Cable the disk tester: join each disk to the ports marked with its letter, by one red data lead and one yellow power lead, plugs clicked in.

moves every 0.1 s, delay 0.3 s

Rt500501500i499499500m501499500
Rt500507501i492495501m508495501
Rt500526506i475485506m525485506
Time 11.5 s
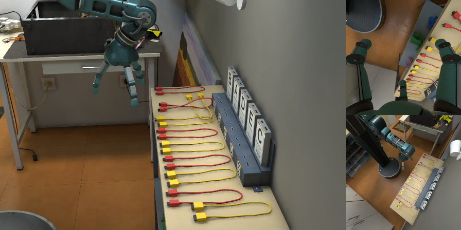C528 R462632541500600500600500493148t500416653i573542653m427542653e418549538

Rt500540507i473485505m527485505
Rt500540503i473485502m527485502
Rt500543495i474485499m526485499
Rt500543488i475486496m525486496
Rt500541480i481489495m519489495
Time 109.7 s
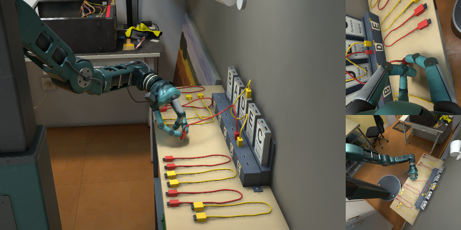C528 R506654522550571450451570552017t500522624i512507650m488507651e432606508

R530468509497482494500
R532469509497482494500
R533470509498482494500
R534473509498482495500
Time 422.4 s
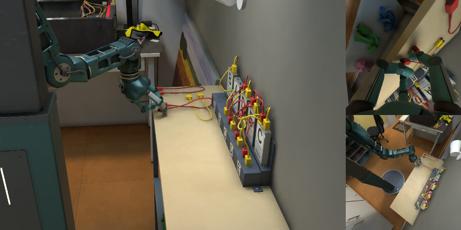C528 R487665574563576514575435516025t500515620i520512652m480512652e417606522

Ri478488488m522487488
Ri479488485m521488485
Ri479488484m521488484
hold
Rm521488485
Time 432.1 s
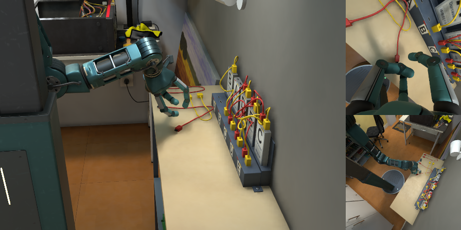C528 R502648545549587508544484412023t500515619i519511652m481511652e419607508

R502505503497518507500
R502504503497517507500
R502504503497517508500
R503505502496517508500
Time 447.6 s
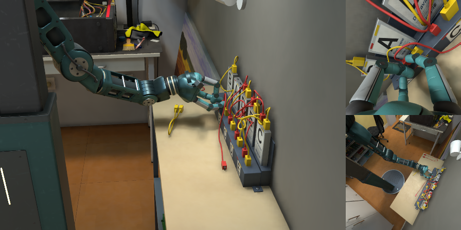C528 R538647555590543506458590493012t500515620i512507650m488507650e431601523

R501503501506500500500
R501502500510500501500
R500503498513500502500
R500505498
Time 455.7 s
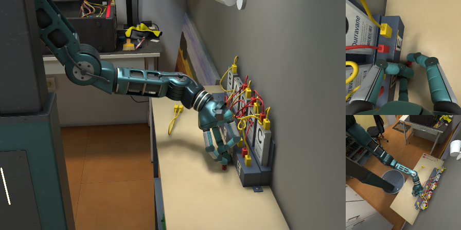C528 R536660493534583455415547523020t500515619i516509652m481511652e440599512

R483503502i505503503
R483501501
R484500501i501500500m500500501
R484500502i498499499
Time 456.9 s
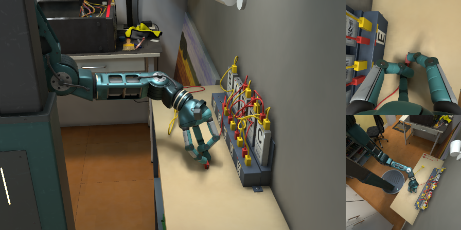C528 R522660495534583455415547523020t500515620i516509653m481511653e425606510

hold
hold
hold
R500498499502504500500
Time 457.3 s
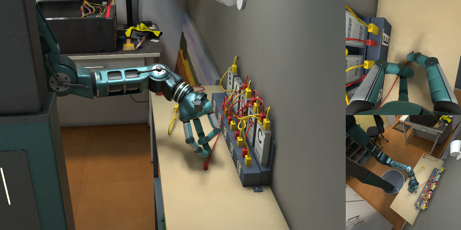C528 R522654495534583455415547523020t500515619i516509653m481511653e424606510

R501497499504509499500
R501495498506514499500
R501493498507516500500
R501491498508517500500
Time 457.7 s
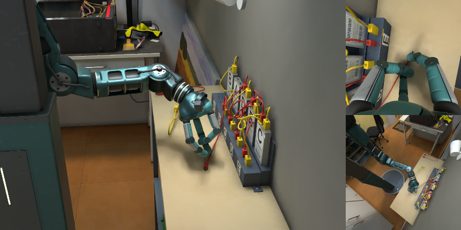C528 R522654495533583455415547525020t500515620i516509653m481511653e425606510

R500491498508518500500
R500491497508518500500
R500490496508518500500
R500491495508518499500
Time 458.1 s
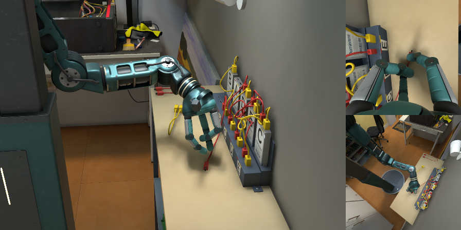C528 R523652494524587458424544548020t500515619i516509653m481511653e431603511

R500492495508518499500
R499497494508518500500
R499502493508518500500
R499507494508518500500
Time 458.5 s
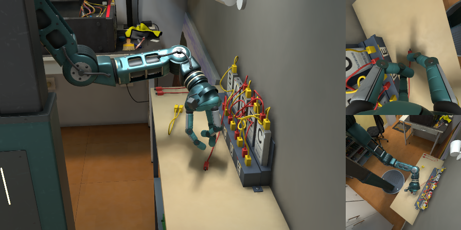C528 R522648493515592463440538571020t500515620i516509653m481511653e439600512

R499508496508517500500
R499509497508517500500
R499509497508518499500
R499509497508518499500
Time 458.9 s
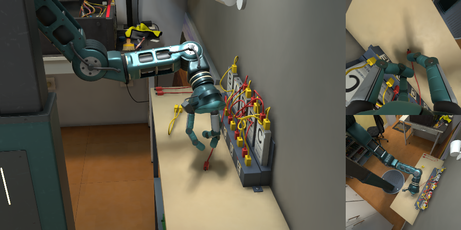C528 R522649491507596472462529588020t500515619i516509653m481511653e446596511

R498509497509518499500
R498509498509517500500
R499508498508517500500
R499507498508518500500
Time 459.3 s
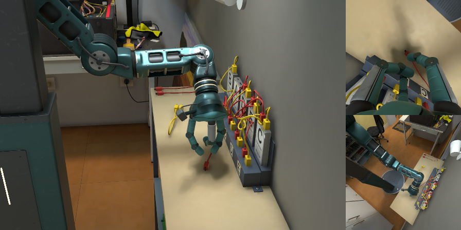C528 R521653490502598482486518597020t500515620i516509653m481511653e452591510

R498506499508517499500
R499504499506512499500
R499502499504508500500
hold
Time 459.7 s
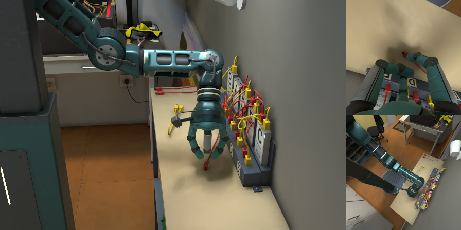C528 R520656489499600494512506599020t500515619i516509653m481511653e458586507

hold
hold
R500507501
R499513501499499500500
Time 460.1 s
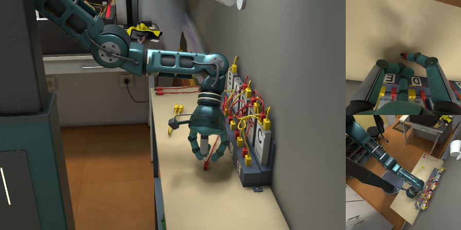C528 R520657489500600501525499597020t500515620i516509653m481511653e460584505

R499513500
R500510500
R501507500
R500504500
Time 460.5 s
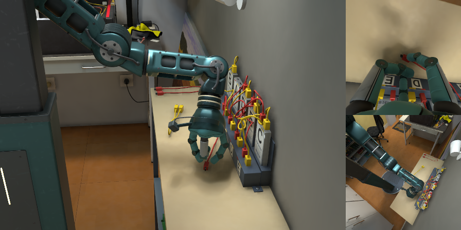C528 R520660489500600500524500597020t500515619i516509653m481511653e461583505

hold
hold
R500500500i482490491m516490495
Ri478487486m522487488
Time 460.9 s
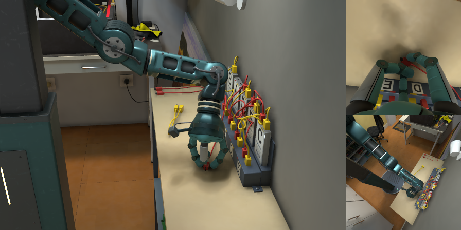C528 R520663489500600500524500597020t500515620i516509653m481511653e463581505

Ri481489486m522487486
Ri479488484m522487485
Rm521488486
Ri479488484
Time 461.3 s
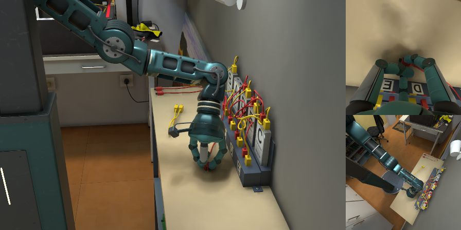C528 R520663489500600500524500597011t500515619i509505650m486508652e463581505

hold
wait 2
R500496500501500499500
R500491500502501498500
R498484501506501495500
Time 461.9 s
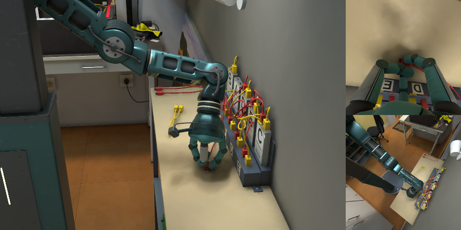C528 R520663489500600500524500597011t500515619i509505650m487508651e463581505

R497479502509501492500
R496474503512501489500
R497469506514501488500
R497466508515501487500
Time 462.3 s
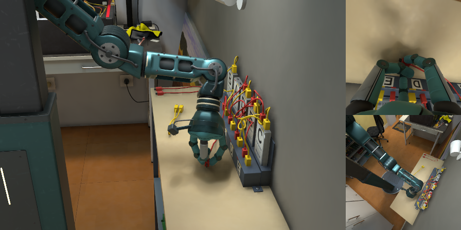C528 R520660490504600504525496597011t500515619i509505650m487508651e458586504

R497466510514501487500
R497467512514501487500
R498467512515501487500
R498468513515501487500
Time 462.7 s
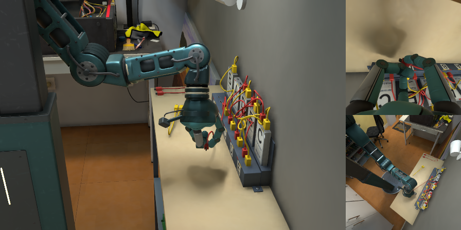C528 R519647492521595522524473593011t500515619i509505650m487508651e446596500

R497469513515501488500
R497469514516501489500
R498469514516502489500
R498470515517502490500
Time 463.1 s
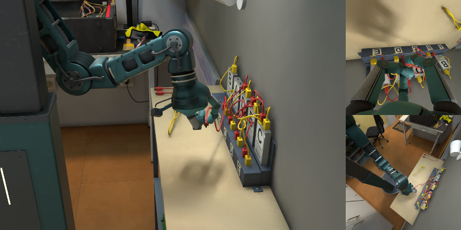C528 R519633498539583540518451585011t500515620i509505650m487508651e438600498

R498470516518501492500
R499470517518501493500
R499471517518501494500
R499471518519501495500
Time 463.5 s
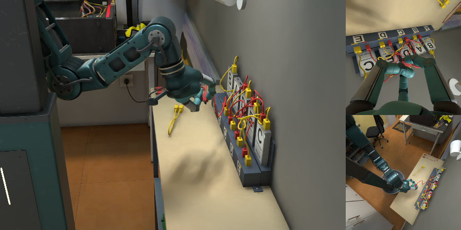C528 R518619505552565555510431571011t500515619i509505650m487508651e433602497

R499471518520500497500
R499472519520499498500
R499473518519499499500
R499478517519499500500
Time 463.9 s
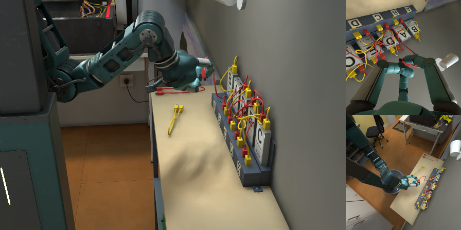C528 R518606512558543569504414550010t500515620i509505650m487508651e432603495

R499484516520499500500
R499494512518499500500
R499502507515499500500
R499505503509499500500
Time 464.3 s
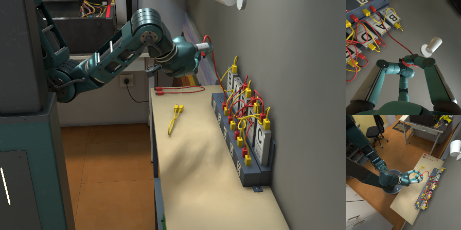C528 R517595520559521578502403525011t500515619i509505650m487508651e432603494

hold
R500501499501500499500
hold
R500500500500500500500
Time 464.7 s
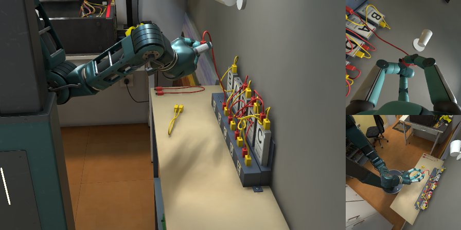C528 R517593524557504582502400503010t500515620i509505650m487508651e428604495

hold
hold
R499499499499500501500
R498499497497500502500
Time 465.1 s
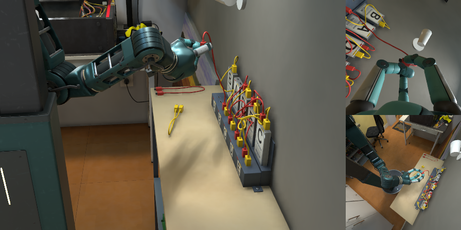C528 R517594524557503582502400503011t500515619i509505650m487508651e428604495

R496510494494500504500
R493526492492500505500
R492541490492500506500
R492547490491500506500
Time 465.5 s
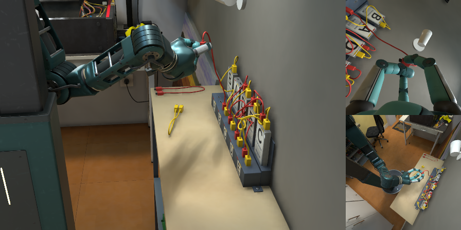C528 R517594524557506582503400505011t500515620i509505650m487508651e429604494

R492550490491501506500
R492551490491501506500
R492551490491501506500
R492551490491500506500
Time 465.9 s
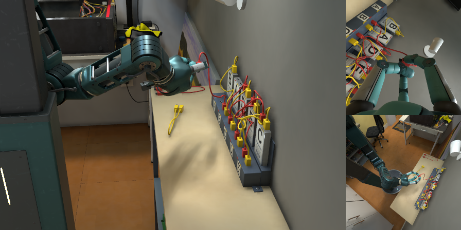C528 R514609520556520580511402516011t500515619i509505650m487508651e425605495

R493551491491500507500
R493551491491501507500
R494549492491501506500
R494547493491501506500
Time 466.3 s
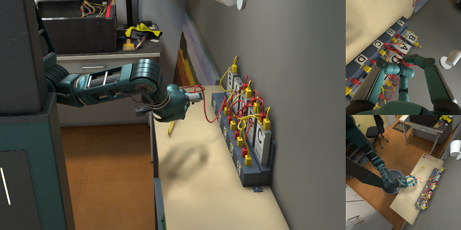C528 R510631515554534577520406528011t500515619i509505650m487508651e421607496

R495540495490500506500
R496532496491500506500
R498523497492501505500
R500514499495501504500
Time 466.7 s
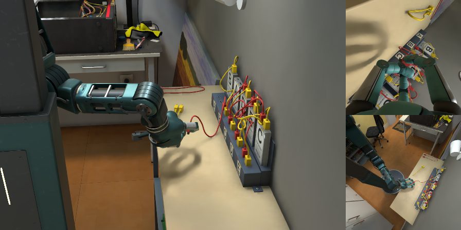C528 R508652512551548571528412539011t500515620i509505650m487508651e420607497

R500507500497500502500
hold
hold
R500502500t501500500i483490487m517490489
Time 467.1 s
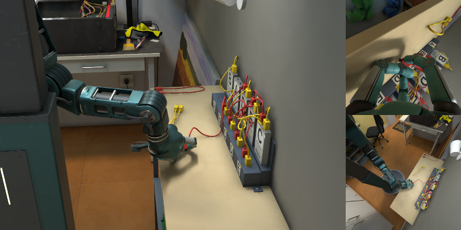C528 R506663511547559566535419548011t500515619i509505650m487508651e422607498

Ri511506498m492505500
Rm488507499
Ri511506498m488507498
Ri511506500m494504500
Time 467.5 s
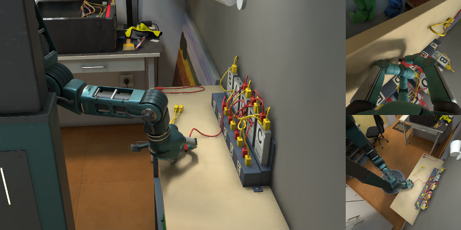C528 R506663510547561564535420549012t500517618i509505650m487508651e422606498

Ri504502501m502499501
Ri500500502m506497502
hold
Rm504498500
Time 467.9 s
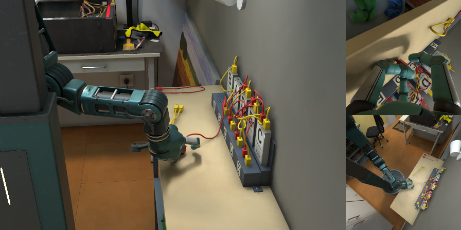C528 R506664510547561564535420549029t500517618i520512647m476514649e422606498

hold
hold
hold
R499497498
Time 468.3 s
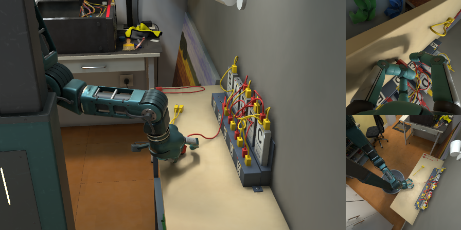C528 R506664510547561564535420549026t500518617i521512649m481511651e422606498

R497493496
R495485493i499500501
R493478491i499499502m500500501
R494473491i499499503
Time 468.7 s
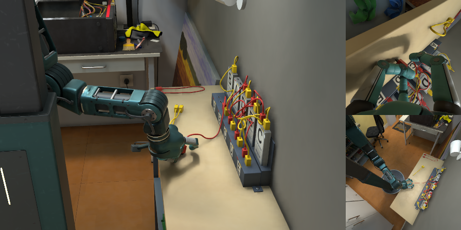C528 R506663510547561564535420549025t500517618i521512649m482511651e422607498

R495473494
R498482497
Ri499499501
R501499500
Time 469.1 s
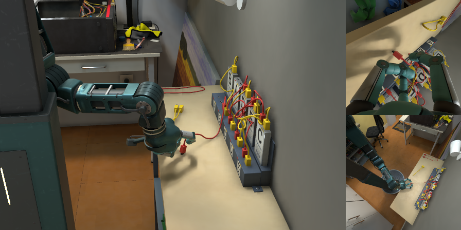C528 R504655507547560565535420549024t500516618i520512651m481511652e420607497

hold
hold
R500498500496498500500
R501496500491496500500
